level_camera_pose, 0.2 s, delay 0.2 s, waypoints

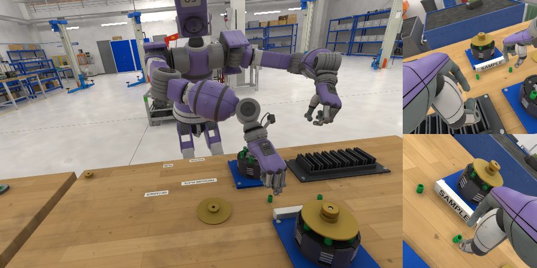R 164 384 447, -1 100 0, 33 0 -94, 15, tips 15 25 124, 15 68 125, 6 44 74, -10 40 66. L 341 273 606, -38 93 -2, -7 0 100, 7, tips 18 -31 106, 18 -63 108, 6 -43 74, -10 -40 66. Base. Camera 440, -4 41 91, 100 9 0
R541596362499600500533500406015t500500500i500500500m500500500r500500500 L585568402462593498493500600007t500500500i500500500m500500500r500500500 B500500500

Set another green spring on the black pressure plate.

R541598362499600500533500406016r500500499 L585568401t500500501m500499499r500500499
